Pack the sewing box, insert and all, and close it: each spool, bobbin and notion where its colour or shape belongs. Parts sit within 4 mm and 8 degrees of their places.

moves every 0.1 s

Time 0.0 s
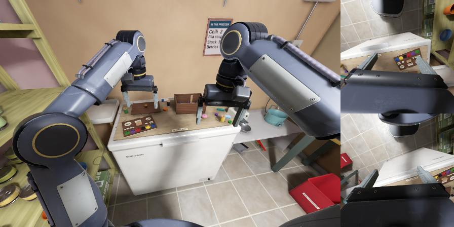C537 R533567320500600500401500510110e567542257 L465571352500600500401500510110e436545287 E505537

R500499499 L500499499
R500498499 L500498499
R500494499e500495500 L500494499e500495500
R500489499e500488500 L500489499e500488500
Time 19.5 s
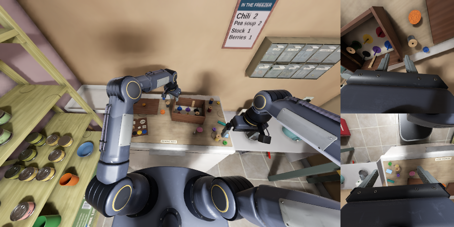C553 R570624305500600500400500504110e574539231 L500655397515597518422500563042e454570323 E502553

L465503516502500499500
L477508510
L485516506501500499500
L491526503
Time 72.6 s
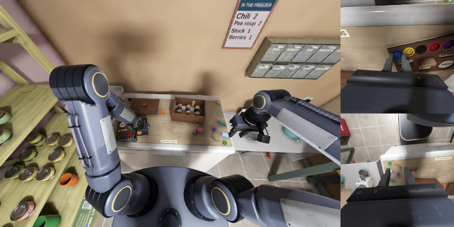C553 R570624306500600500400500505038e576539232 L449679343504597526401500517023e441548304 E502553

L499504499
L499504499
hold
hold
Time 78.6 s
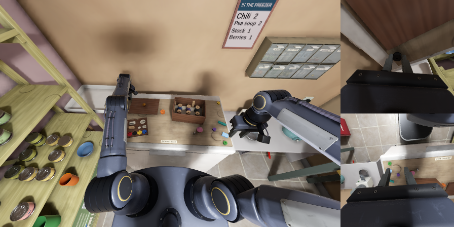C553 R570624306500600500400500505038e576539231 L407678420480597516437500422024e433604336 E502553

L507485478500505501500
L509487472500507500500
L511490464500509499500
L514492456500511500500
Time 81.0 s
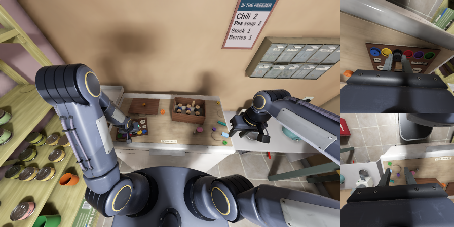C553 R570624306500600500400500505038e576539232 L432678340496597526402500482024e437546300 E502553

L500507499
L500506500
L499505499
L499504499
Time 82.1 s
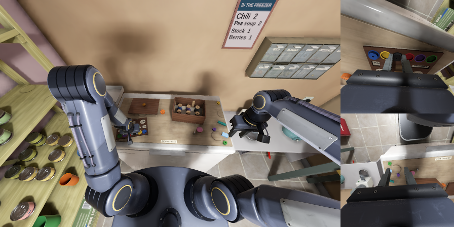C553 R570624306500600500400500505038e576539232 L432681340496597526402500482024e438549304 E502553

hold
hold
hold
L499495499
L499488499
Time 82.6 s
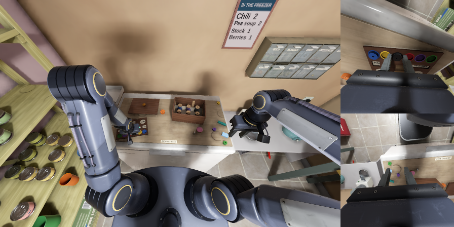C553 R570624306500600500400500505038e576539232 L432680340496597526402500482031e438548304 E502553

L499482500500503500500
L500480501499506500500
L499484502498511500493
L499491503498515500500
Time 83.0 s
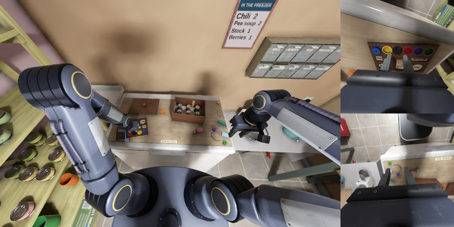C553 R570624306500600500400500505038e576539232 L432673340498597525400500491031e433544296 E502553

L498496503497518500500
L498497503497519500500
L497496504497519500500
L498497503497519500500
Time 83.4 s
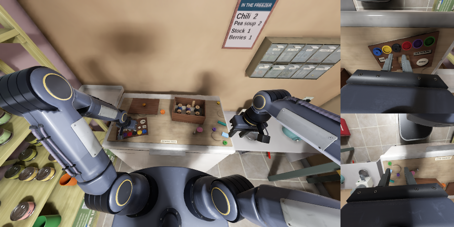C553 R570624306500600500400500505038e576539232 L431672342503598520401500517024e422545294 E502553

L498498503497519500500
L498498503497519501500
L498498503497518501500
L498499503497519501500
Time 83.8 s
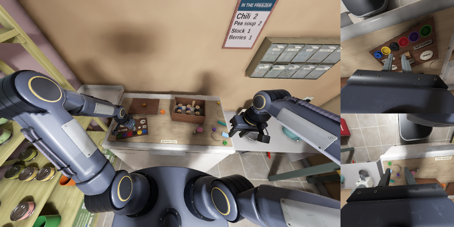C553 R570624306500600500400500505038e576539232 L431671344507599514410500543024e415548294 E502553

L497499503498519502500
L497500503498519502500
L498500503498519502500
L497500502497518502500
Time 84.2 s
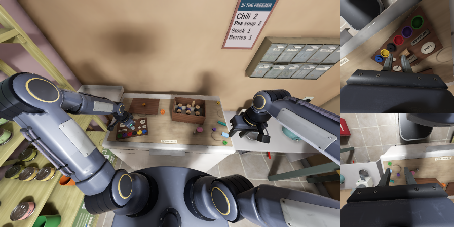C553 R570624306500600500400500505038e576539232 L430671345508599509422500563024e412550295 E502553

L497499503498519502500
L497499503498519503500
L497500503498519503500
L497500504498518503500
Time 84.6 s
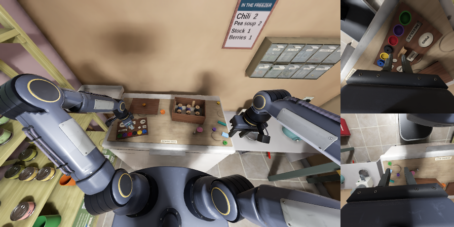C553 R570624306500600500400500505038e576539232 L429671347506600504442500582024e410552297 E502553

L496500504499519503500
L497499504499519503500
L497499503499518503500
L497500503499516502500
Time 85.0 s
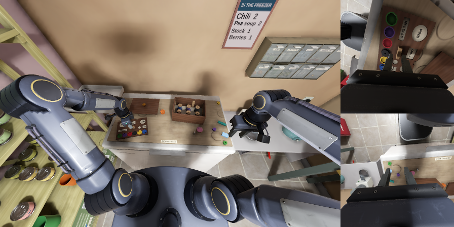C553 R570624306500600500400500505038e576539232 L427671349502600501469500595024e409554299 E502553

L497500502500512502500
L498501501500508501500
L500501500500505501500
hold
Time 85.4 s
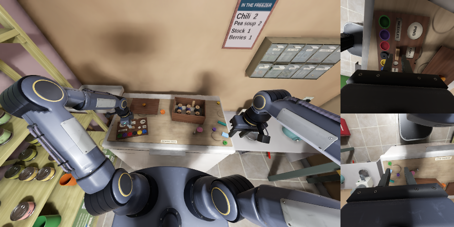C553 R570624306500600500400500505038e576539232 L426672350500600500482500598024e409555300 E502553

hold
hold
L500506499
L500512499
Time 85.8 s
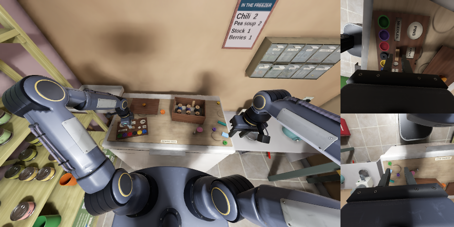C553 R570624306500600500400500505038e576539232 L426674350500600500483500598024e409555301 E502553

L500517499
L499517499
L499513499
L500508500
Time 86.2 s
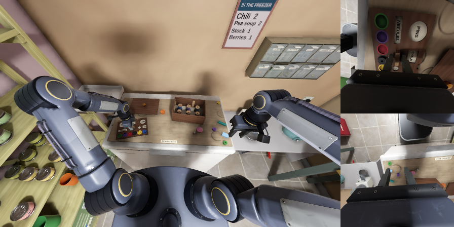C553 R570624306500600500400500505038e576539232 L426679350500600500483500598024e409559305 E502553

hold
hold
L500499499
L500499499500500500476
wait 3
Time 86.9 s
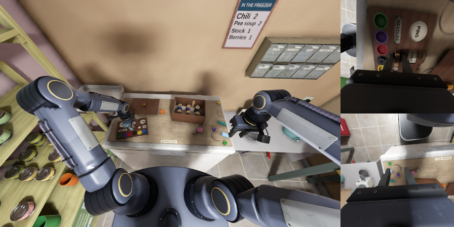C553 R570624306500600500400500505038e576539232 L426680350500600500483500598024e409560305 E502553

hold
hold
hold
hold
L501496499
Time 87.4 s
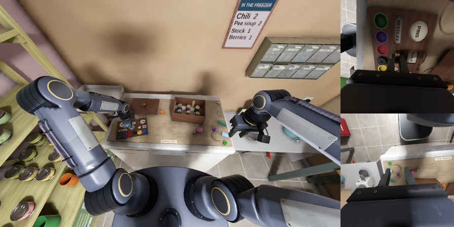C553 R570624306500600500400500505038e576539232 L426680350500600500483500598011e409560305 E502553

L503489500
L513480503501501500500
L527474507501502500500
L539471511501504501500
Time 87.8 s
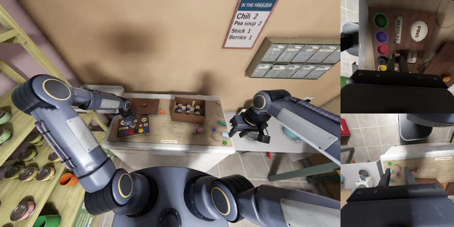C553 R570624306500600500400500505038e577539232 L432674351500600500484499599011e411556303 E502553

L545470514501504501500
L547470514501504501500
L546472513501504501500
L546473513501505501500
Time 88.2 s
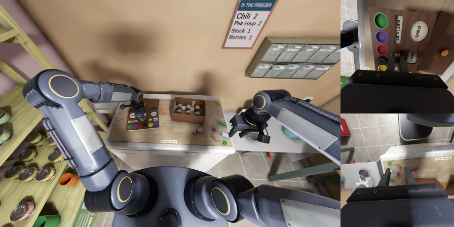C553 R570624306500600500400500505038e576539232 L450662357498600502490498599011e420553304 E502553

L547474514501505500500
L549477515501505500500
L550482515501505500500
L551488515501505501500
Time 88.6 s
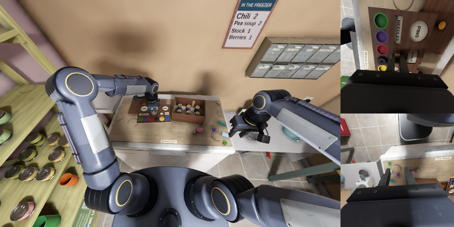C553 R570624306500600500400500505038e576539232 L470653363498600503497497600011e430554309 E502553

L552492515502505501500
L552496515502505501500
L552497515501505500500
L551497515501505500500
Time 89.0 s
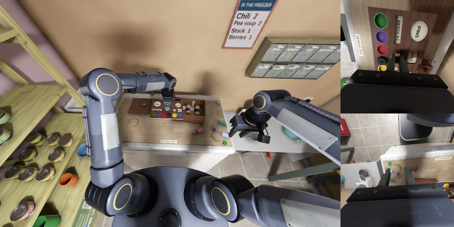C553 R570624306500600500400500505038e576539232 L492651370496600505504496600011e444560316 E502553

L552497516502505500500
L552497516502505501500
L553497516502505501500
L549497514502505500500
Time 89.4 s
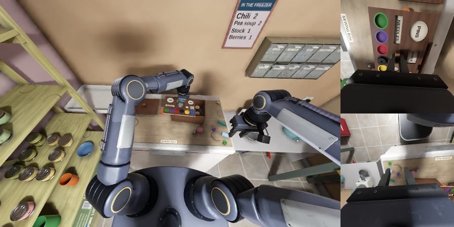C553 R570624306500600500400500505038e576539232 L514650376495600506511494599011e462569321 E502553

L544498513502504500500
L532500510501503500500
L519504506501502500500
L508504502
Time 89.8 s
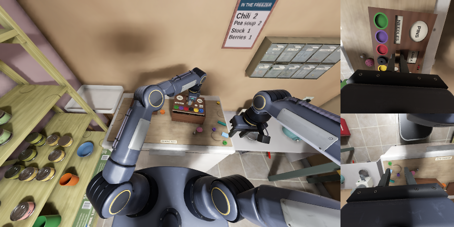C553 R569624306500600500400500505038e576539232 L528651381495600508516493598011e475579323 E502553

L501502500
hold
hold
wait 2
L498499499
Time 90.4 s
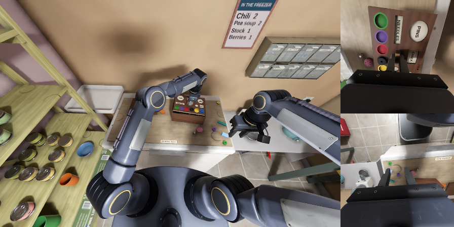C553 R570624306500600500400500505038e576539232 L529652381495600508516493598011e476580323 E502553

hold
hold
hold
L499503499
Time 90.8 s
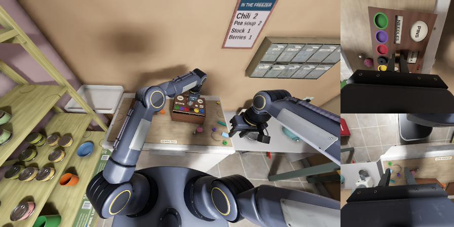C553 R570624306500600500400500505038e576539232 L529652381495600508516492598011e475580323 E502553

L499507499500501500500
L500508497
L501506496499500499500
L501506497497500498500
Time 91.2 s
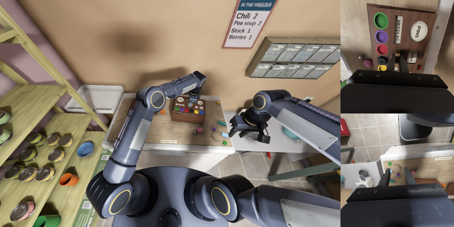C553 R570624306500600500400500505038e576539232 L529656380496600507516493598011e475581323 E502553

L499508499496500497500
L499510499495500497500
L499511499495500497500
L498515500
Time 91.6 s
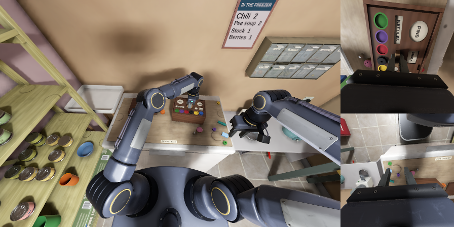C553 R570624306500600500400500505038e576539232 L529660381500600500516500599011e475585326 E502553

L498518500
L498515500
L498509500
L499504499
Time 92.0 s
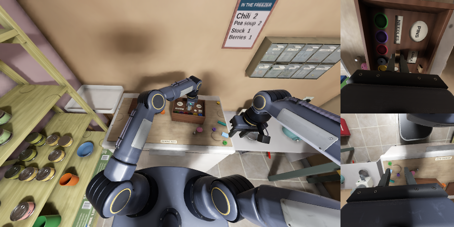C553 R570624306500600500400500505038e576539232 L529666381500600500516500599011e475588327 E502553

L499501499
hold
hold
R499504503500500500497 L499499499500500500510
R500511509 L499498499500500500509
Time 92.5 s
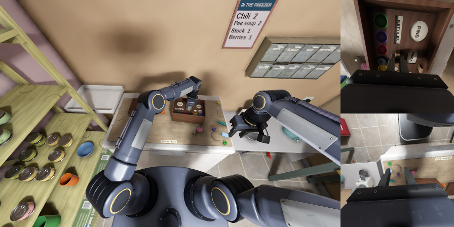C553 R570624306500600500400500505038e576539233 L529666381500600500516500599011e475589327 E502553

R501522519500501500500 L499491499
R501530526500502500500 L498481499
R501536531500503500500 L497466498500499500500
R501538532501503500500 L492458495500497500500e489480495
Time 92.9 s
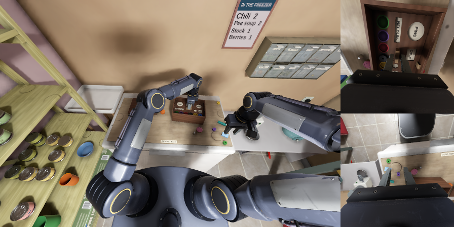C553 R570636316500600499400500507035e573536249 L529659381500600500516500599020e474585326 E502553

R502540532501503499500 L480462486500491500500
R501540531 L467473477500485500500
R501541531501502500500 L459480472500482500500
R502542531501503500500 L457482471500481500500
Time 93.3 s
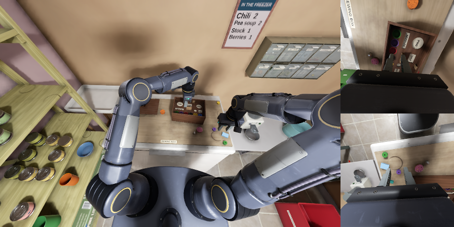C553 R572653330500600500401500510035e570539273 L518647373500600501498499600020e461569321 E502553

R502542530 L457484471500480500500
R501540528501502500500 L457484471499480500500
R501536525501502500500 L457484471499480500500
R501531521 L456484471499480500500
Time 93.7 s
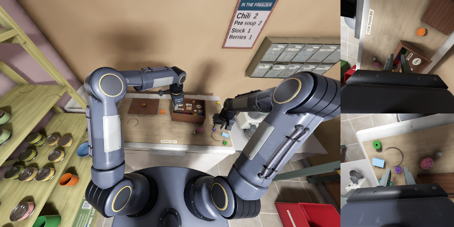C553 R573670341500600500401500514035e569549294 L500640362500600501470500595020e446555311 E502553

R500522515500501500500 L457484470500480500500
R500513509 L457484470500481500500
R500505503501501500500 L459484471499481500500
R500501501 L459485472499481500500
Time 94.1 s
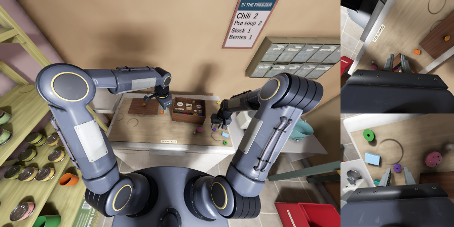C553 R573677346500600499401500515035e569554301 L485635352500600501448499586020e433544297 E502553

L459488473499481500500
L460492473500482500500
L459493473500481500500
L459493472499481501500
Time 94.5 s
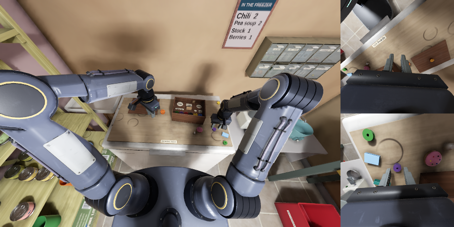C553 R573677346500600500401500515035e570554301 L466630340501600501425500566020e424539281 E502553

L457493470499480501500
L459493471500481500500
L457493471500480500500
L459493472499481500500
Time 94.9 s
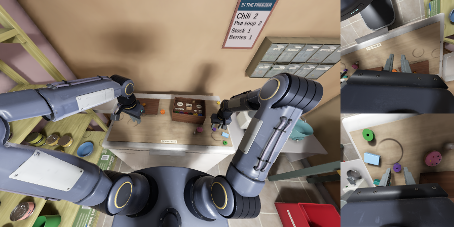C553 R573677346500600500401500515035e570554301 L449627328501600501409500542020e417537263 E502553

L458493472499481500500
L459493472500481500500
L462494473500482501500
L467494476500485501500
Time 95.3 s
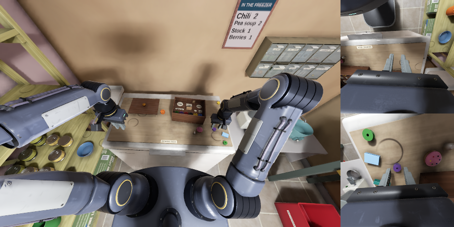C553 R573677347500600500401500515035e570554301 L432625317501600501401501516020e415537246 E502553

L476496483499489501500
L485497490499493500500
L494499495
L498499498
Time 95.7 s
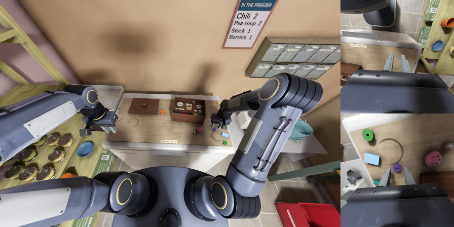C553 R573677347500600500401500515035e570554301 L425624313501600500400501505020e415538240 E502553

hold
hold
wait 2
L501500499
hold
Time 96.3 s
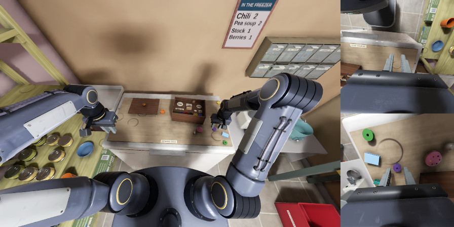C553 R573677347500600500401500515035e570554301 L425624313500600500400500505020e415538240 E502553

hold
hold
R500503499
R500507499
R500510499
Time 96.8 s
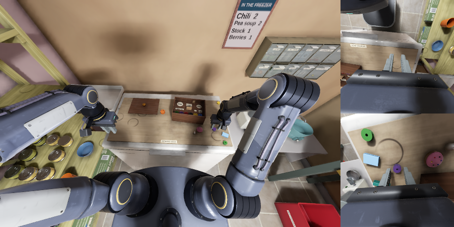C553 R573678346500600500401500515035e570555302 L425624313500600500400500505020e415538240 E502553

R500510499
R500508499
R500504499
R500501499
